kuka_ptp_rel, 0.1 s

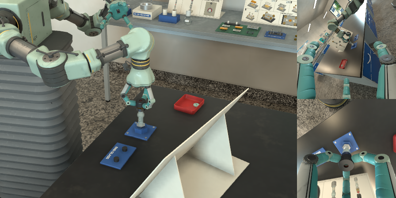R joints 83 38 -72 76 -144 127 154, 586 -283 114, 0 0 -100, 96 29 0, 30, tips 0 -23 132, 19 11 132, -21 11 132. L joints 26 48 0 129 -94 74 -149, 415 154 265, 30 -94 -19, -93 -24 -27, 142, tips 0 82 147, 71 -41 147, -71 -41 147. Torso joints 352. Base. Camera 794 -1396 785, -14 86 -50, 99 16 0

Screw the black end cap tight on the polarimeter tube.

R: PTP_REL {A1 0.49, A2 0.20, A3 -1.05, A4 0.10, A5 1.25, A6 -0.97, A7 -5.00}
R: GRIP(31.2)
R: SET_thumb({thumb_x 0.0, thumb_y -2.1, thumb_z 0.6})
R: SET_index({index_x 2.6, index_y 1.1, index_z 0.6})
R: SET_middle({middle_x -2.6, middle_y 1.5, middle_z 0.6})
